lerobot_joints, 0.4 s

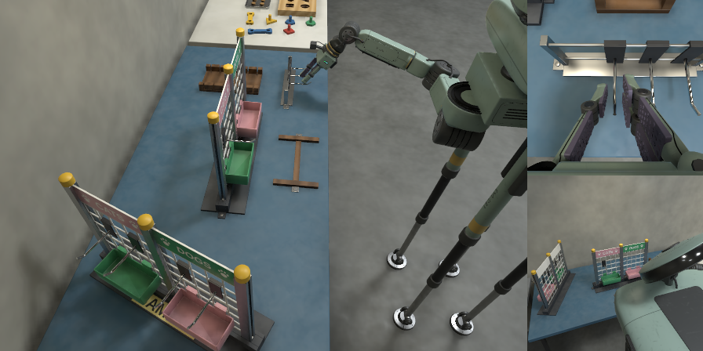R joints 102 78 -75 89 -92 70 -18, 654 -483 75, 58 1 -82, 2 -100 0, 20. Torso joints 586. Base. Camera 661 826 931, 9 -66 -75, -99 -13 0
{"j1.pos": 102.1, "j2.pos": 77.6, "j3.pos": -75.4, "j4.pos": 88.8, "j5.pos": -92.3, "j6.pos": 70.2, "j7.pos": -18.1, "grip.pos": 17, "t1.pos": 586.0, "forward.pos": 0.0, "left.pos": 0.0, "turn_left.pos": 0.0}

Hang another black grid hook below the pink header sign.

{"j1.pos": 99.5, "j2.pos": 75.6, "j3.pos": -77.2, "j4.pos": 85.9, "j5.pos": -94.1, "j6.pos": 67.4, "j7.pos": -19.0, "grip.pos": 17, "t1.pos": 586.0, "forward.pos": 0.0, "left.pos": 0.0, "turn_left.pos": 0.0}
